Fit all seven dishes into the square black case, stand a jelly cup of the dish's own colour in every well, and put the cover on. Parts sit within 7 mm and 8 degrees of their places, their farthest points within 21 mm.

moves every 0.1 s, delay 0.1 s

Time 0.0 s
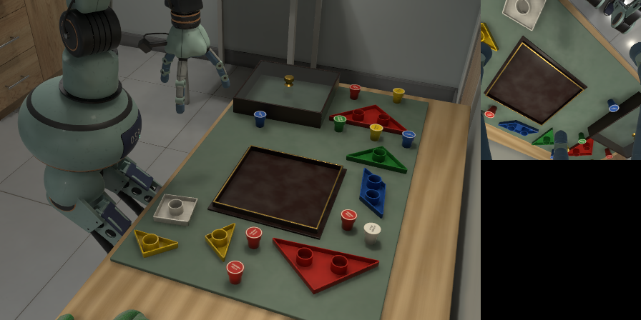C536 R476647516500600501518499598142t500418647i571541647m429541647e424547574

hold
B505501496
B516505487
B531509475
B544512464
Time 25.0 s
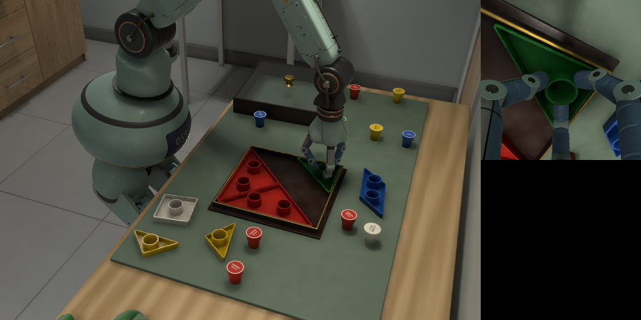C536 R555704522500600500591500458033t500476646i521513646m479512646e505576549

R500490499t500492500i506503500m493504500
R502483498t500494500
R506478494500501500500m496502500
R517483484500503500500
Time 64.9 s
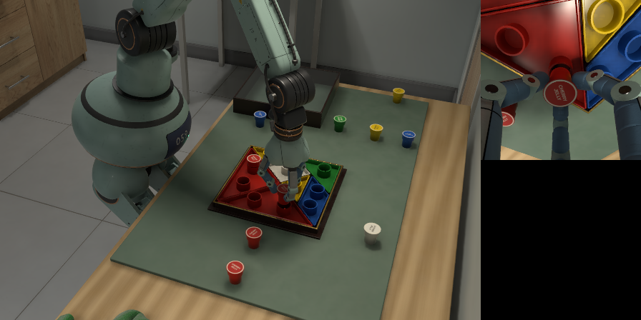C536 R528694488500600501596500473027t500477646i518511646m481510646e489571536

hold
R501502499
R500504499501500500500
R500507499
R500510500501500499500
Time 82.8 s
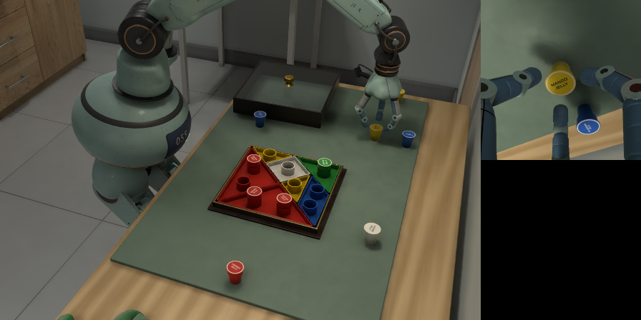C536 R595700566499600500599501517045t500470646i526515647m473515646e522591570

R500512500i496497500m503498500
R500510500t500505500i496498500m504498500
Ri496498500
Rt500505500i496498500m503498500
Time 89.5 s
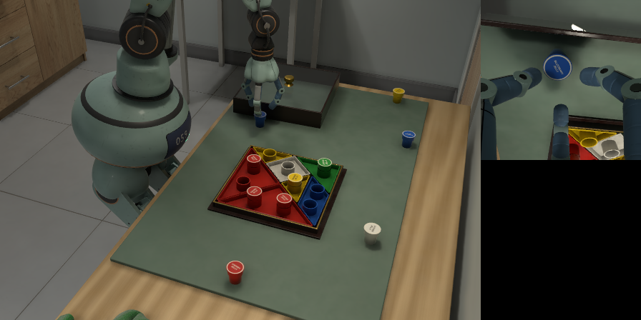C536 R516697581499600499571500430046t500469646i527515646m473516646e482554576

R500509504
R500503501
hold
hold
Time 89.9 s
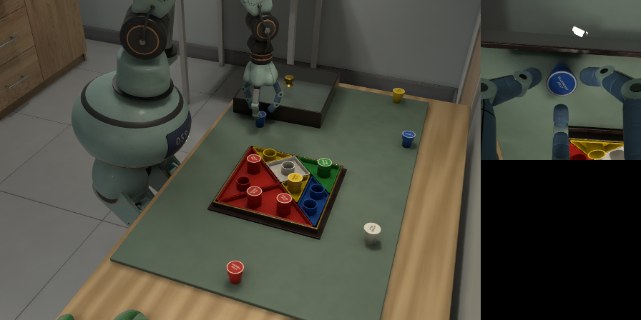C536 R516699582499600500570500429046t500469646i527515646m473516646e484555576

R500505499t500504500i496498500m504498500
R500510499
R501511500i496498500m504498500
R501510500t500504500i496498500m504498500
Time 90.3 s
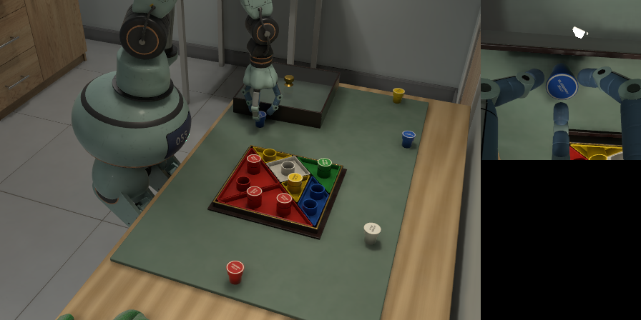C536 R516702582499600500570500429038t500473646i524514646m477514646e488557576

R500506500t500504500i496498500m504498500
Ri496498500m504498500
Rt500504500i496497500m504497500
Rt500504500i496497500m504497500
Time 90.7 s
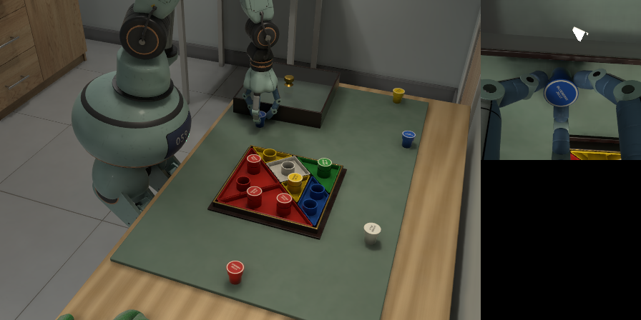C536 R516703582499600500570500429029t500477647i520511647m480511647e490558576

Rt500499500i499499499m501499499
Rt500502499i495497498m505497498
R500499500t500506498i491495496m509495496
R500494499t500507497m508496496
R501488495i492496497
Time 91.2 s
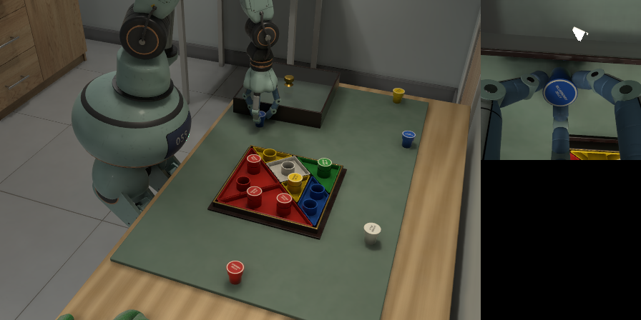C536 R516703582499600500570500429028t500477646i519510646m481510646e488557576

R505482483
R509479469t500505498
R512482456m507496497
R515486446
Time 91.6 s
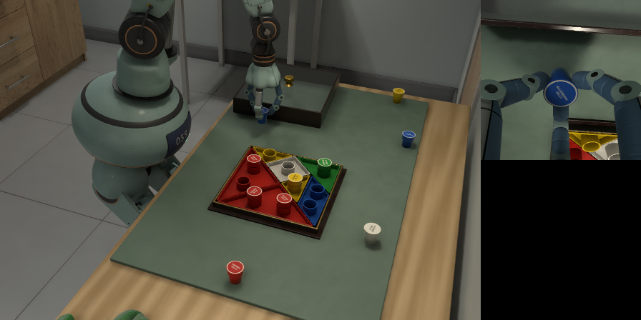C536 R519694570500600500570501429028t500478646i519511647m481511646e481554572

R516490442
R516493441
R516494441
R516495442
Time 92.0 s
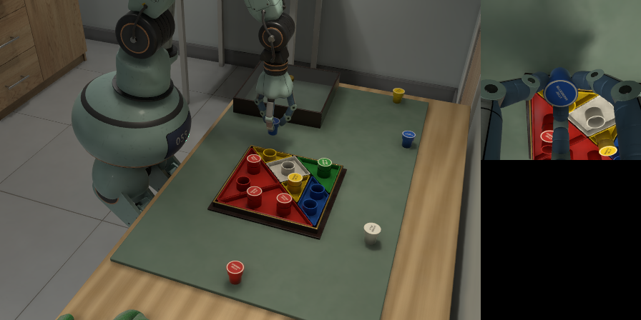C536 R526691548500600501570501429028t500478646i519511647m481511646e482556564

R516495441
R516495441
R516495442
R516495443
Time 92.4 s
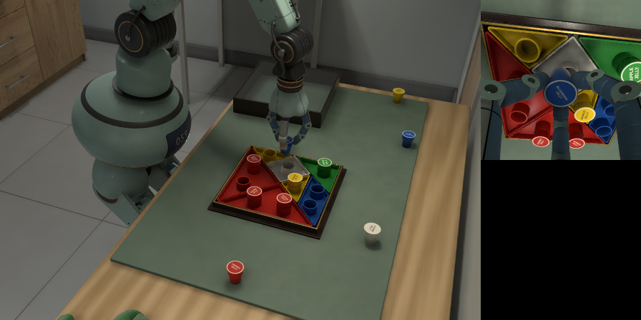C536 R534689519500600501570501429028t500478646i519511647m481511646e487561553

R516497442
R516500444
R515506448
R512512457
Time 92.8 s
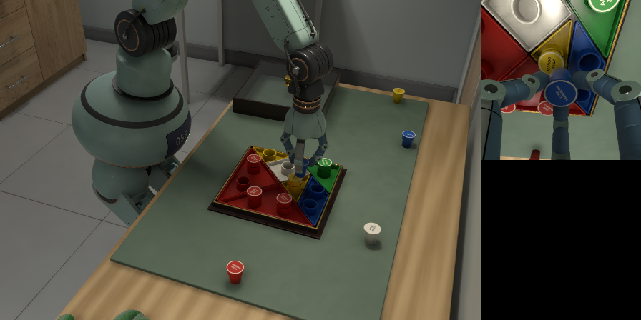C536 R541689495500600501570501429028t500478646i519511647m481511646e493570541

R508516473
R504515488
R501508497
hold
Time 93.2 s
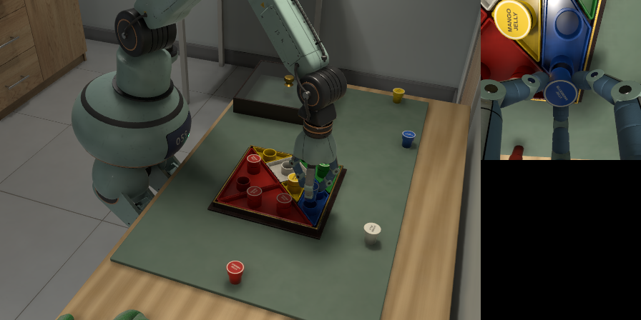C536 R543694488500600501570501429028t500478646i519511647m481511646e496577535

hold
hold
R500502500501500500500
R500505500
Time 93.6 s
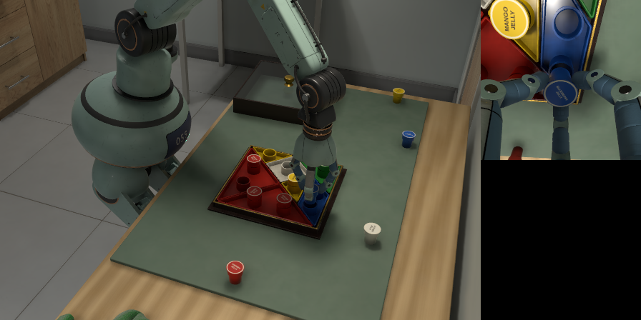C536 R543695488500600501570501429028t500478646i519511647m481511646e496577535

R500508499
R500510500
R500511500
R500511500i491496496m507497498
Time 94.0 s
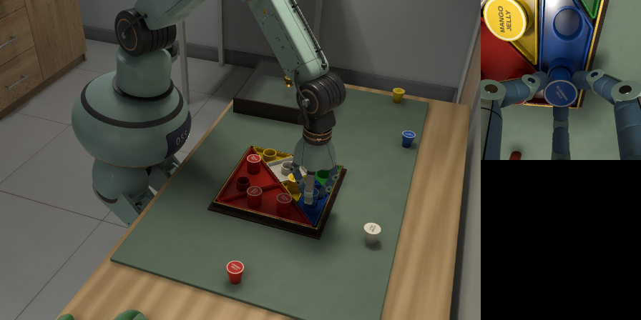C536 R543699488500600501570501429028t500478646i519511647m481511646e497579534

R500509500
R500506500
R500503500
R500501500
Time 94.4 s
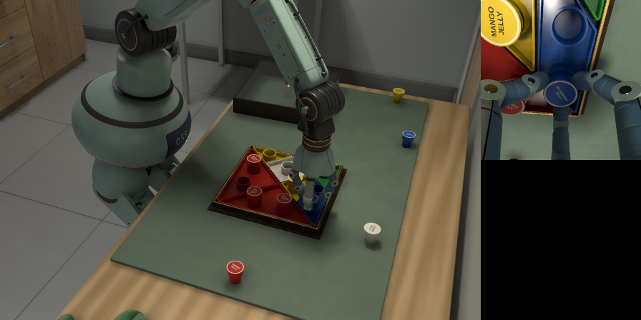C536 R543702488500600501570501429028t500478646i518511646m481511646e498580533

hold
hold
Rt500502499i496498498m504498498
R500499500t500500499i499500500m501500500
Rt500498500i502501500m498501500
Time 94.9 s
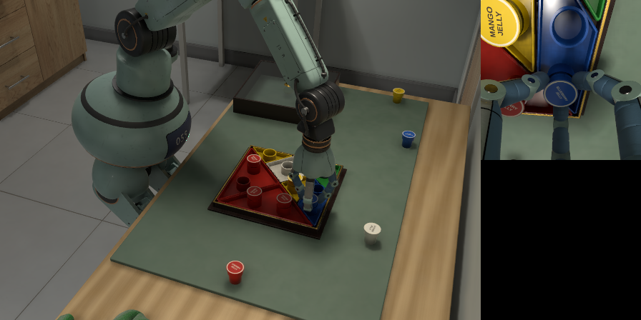C536 R543701488500600501570501429029t500477646i519511647m480511647e498580533

R500498500t500496500i503502500m496502500
R500494500t500492501i507504500m493504500
R499488500i507504500
R497479497t500496501
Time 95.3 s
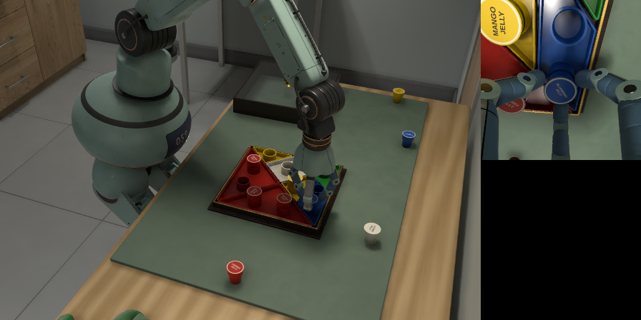C536 R543699488500600501570501429042t500470646i525515647m475514647e497579534

R493473492i502501500
R482478479
R472486466
R465494457
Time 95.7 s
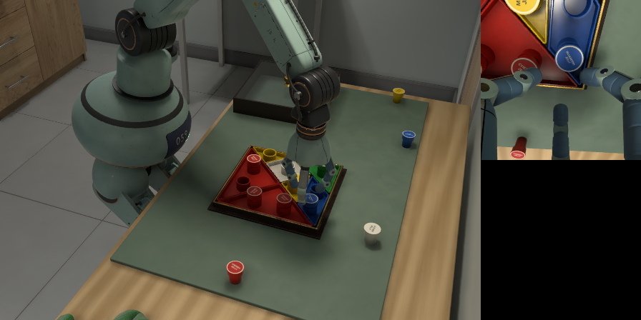C536 R536690479500600501570501429046t500469647i527516647m473515647e492575532

R461500454
R459503453
R460504453
R461505453
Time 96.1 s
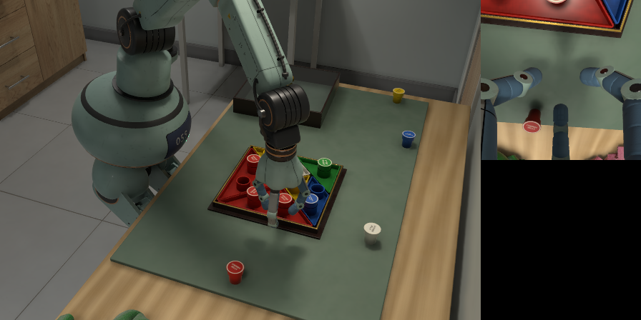C536 R519690459501600502570501429046t500469647i527516647m473515647e485580522

R461507453
R465512458
R469517464
R481517477
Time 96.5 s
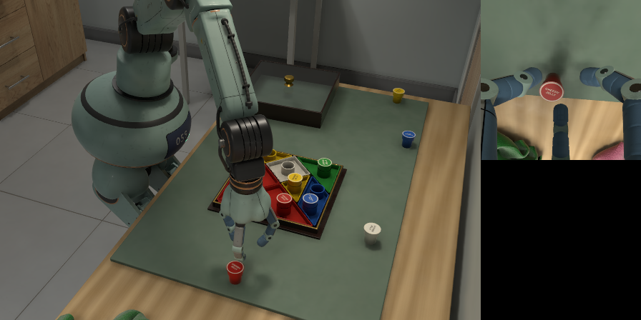C536 R503696439500600502570501429046t500469647i527516647m473515647e479589510

R491515489
R498509497
hold
hold
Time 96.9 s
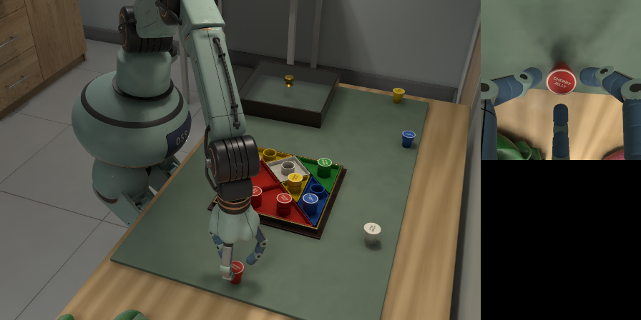C536 R502699437500600502570501429046t500469647i527516647m473515647e478592507

hold
R500505501t500506500i496497500m505497500
R501511501499500500500
R501512501t500506500i496497500m505497500
